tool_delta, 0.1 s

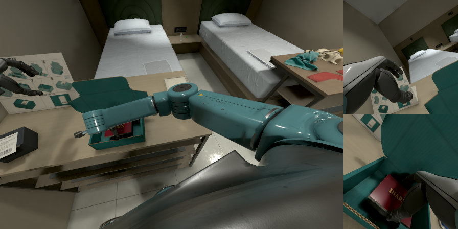R -269 498 296, 0 100 0, -21 0 98, 83, tips 15 -1 124, 21 96 126, 4 97 125. L -453 240 311, 2 85 53, 35 49 -80, 57, tips 15 -11 124, 21 -83 126, 4 -83 125. Base. Head -27 53. Camera 563, 0 80 60, 100 0 0

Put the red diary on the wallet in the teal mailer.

R500501515500500500486t501521500i500485501m500494500 L500500500500500500501t500500500i500500500m500500500 B500500500
